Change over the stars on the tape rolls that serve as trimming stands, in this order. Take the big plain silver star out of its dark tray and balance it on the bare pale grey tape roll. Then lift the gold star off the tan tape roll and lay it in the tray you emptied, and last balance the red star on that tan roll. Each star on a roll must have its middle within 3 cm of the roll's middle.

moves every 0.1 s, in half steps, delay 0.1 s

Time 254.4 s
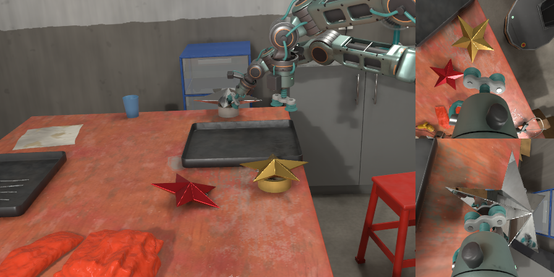C521 R519642710448579532469447579000e598575640 L545591535501599511564508424040e597520474

hold
hold
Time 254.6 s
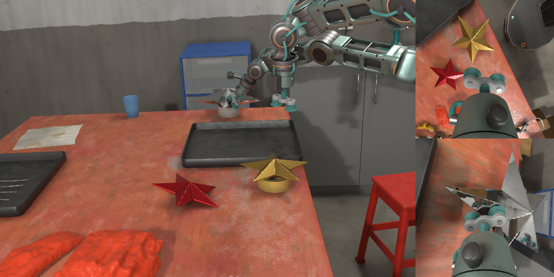C521 R519642710448579532469447579000e598575640 L545591535501599511564508424040e597520474

hold
R502500496
hold
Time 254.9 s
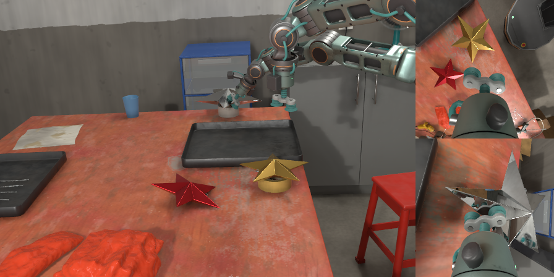C521 R519642710447579532469447579000e598575640 L545591535501599511564508424040e597520474

hold
hold
